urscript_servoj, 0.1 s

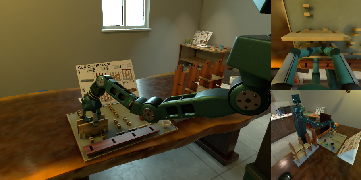R joints -44 58 55 19 -78 153, 502 462 73, 0 0 -100, -28 -96 0, 2, tips 0 -6 148, 6 3 148, -13 8 152. Torso joints 528. Base. Camera -318 462 605, 89 -24 -39, -25 -97 2
servoj([-0.7745, 1.0202, 0.9546, 0.3297, -1.3594, 2.6631])
rq_move(251)
set_thumb([0.000, -0.006, 0.148])
set_index([0.006, 0.003, 0.148])
set_middle([-0.013, 0.008, 0.152])
set_torso([0.528])
set_base([0.000, 0.000, 0.0000])

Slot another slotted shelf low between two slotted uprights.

servoj([-0.7749, 1.0311, 0.9687, 0.3272, -1.3815, 2.6716])
rq_move(211)
set_thumb([0.000, 0.014, 0.135])
set_index([-0.022, -0.012, 0.123])
set_middle([0.022, -0.012, 0.122])
